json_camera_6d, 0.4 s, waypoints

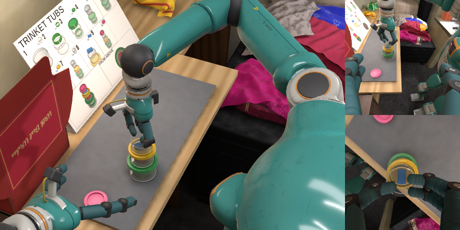R -77 55 1253, -1 72 69, -43 -63 65, 16, tips 0 -18 129, 12 15 131, -12 16 130. L -143 132 931, 45 -24 86, 88 28 -38, 126, tips 0 75 145, 12 -74 147, -12 -74 147. Base. Camera 1048, 1 -72 -70
{"right": {"position": [-0.077, 0.055, 1.253], "rotation": [-0.904, 0.289, -0.316, -0.428, -0.628, 0.649], "gripper": 0.016, "thumb": [0.000, -0.018, 0.129], "index": [0.012, 0.015, 0.131], "middle": [-0.012, 0.016, 0.130]}, "left": {"position": [-0.143, 0.132, 0.931], "rotation": [0.152, -0.930, -0.334, 0.883, 0.279, -0.378], "gripper": 0.126, "thumb": [0.000, 0.075, 0.145], "index": [0.012, -0.074, 0.147], "middle": [-0.012, -0.074, 0.147]}, "base": [0.000, 0.000, 0.000]}

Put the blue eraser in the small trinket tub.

{"right": {"position": [-0.077, 0.051, 1.250], "rotation": [-0.904, 0.289, -0.316, -0.428, -0.629, 0.649], "gripper": 0.018, "thumb": [0.000, -0.018, 0.129], "index": [0.012, 0.017, 0.131], "middle": [-0.012, 0.016, 0.130]}, "left": {"position": [-0.143, 0.132, 0.931], "rotation": [0.151, -0.930, -0.334, 0.883, 0.279, -0.378], "gripper": 0.126, "thumb": [0.000, 0.075, 0.145], "index": [0.012, -0.074, 0.147], "middle": [-0.012, -0.074, 0.147]}, "base": [0.000, 0.000, 0.000]}
